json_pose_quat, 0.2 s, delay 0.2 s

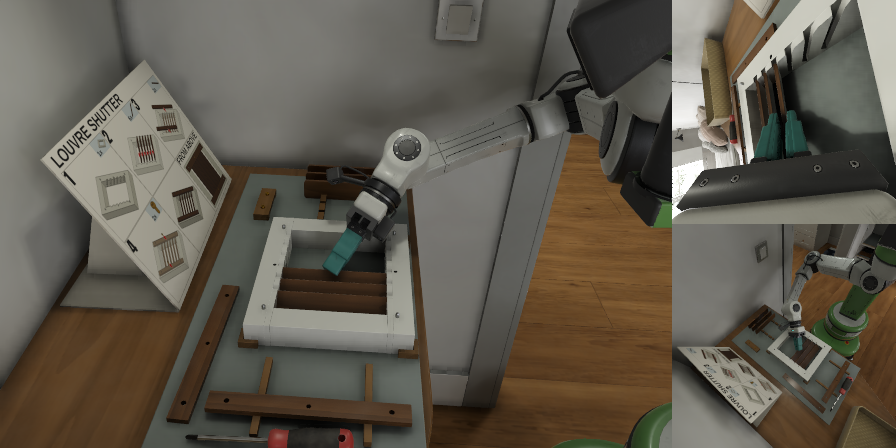R 684 -161 52, 55 57 -61, -6 -70 -71, 12. Base. Camera 706 558 617, -3 -83 -56, -100 2 2
{"arm": {"position": [0.684, -0.161, 0.052], "rotation": [0.360, -0.887, 0.135, -0.255], "gripper": 0.012}, "base": [0.000, 0.000, 0.000]}

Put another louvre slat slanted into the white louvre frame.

{"arm": {"position": [0.678, -0.226, 0.091], "rotation": [0.310, -0.908, 0.125, -0.252], "gripper": 0.020}}
